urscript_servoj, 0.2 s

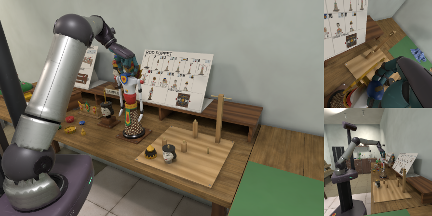R joints -67 37 41 60 -59 98 104, 190 550 320, -1 2 -100, 100 -9 -1, 33, tips 16 22 124, 24 69 125, 6 71 125, -10 43 56, -22 42 51. Torso joints 586. Base. Camera 446 -422 592, -10 90 -42, 99 9 -4
servoj([-1.1611, 0.6506, 0.7100, 1.0558, -1.0248, 1.7140, 1.8193])
rq_move(167)
set_thumb([0.016, 0.022, 0.124])
set_index([0.024, 0.069, 0.125])
set_middle([0.006, 0.071, 0.125])
set_ring([-0.010, 0.043, 0.056])
set_little([-0.022, 0.042, 0.051])
set_torso([0.586])
set_base([0.000, 0.000, 0.0000])

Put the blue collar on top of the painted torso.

rq_move(202)
set_thumb([0.016, 0.021, 0.124])
set_index([0.024, 0.070, 0.125])
set_middle([0.006, 0.072, 0.125])
set_ring([-0.010, 0.044, 0.055])
set_little([-0.021, 0.042, 0.051])
